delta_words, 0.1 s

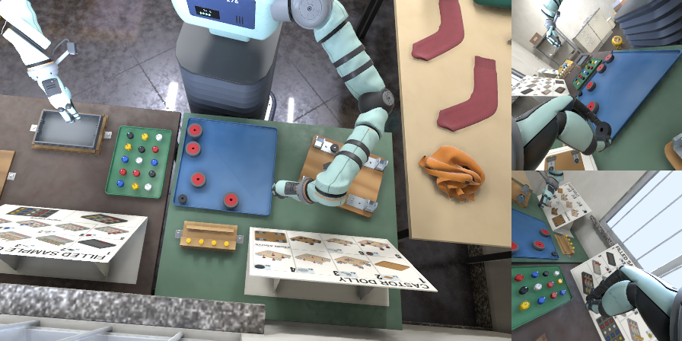R -419 846 430, 6 98 -16, 37 -18 -91, 0, tips 12 34 104, 18 42 105, 4 41 105. L 136 976 265, -1 100 0, 98 1 -20, 11, tips 14 -23 104, 12 -56 105, 5 -37 53. Base. Camera 1065, 6 94 32, 100 -6 0

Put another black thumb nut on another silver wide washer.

R right 0t500504499i500497499m500499500 L right 51 away 1 ccw 1 close 11t500488497i502510497m500500500 B500500500
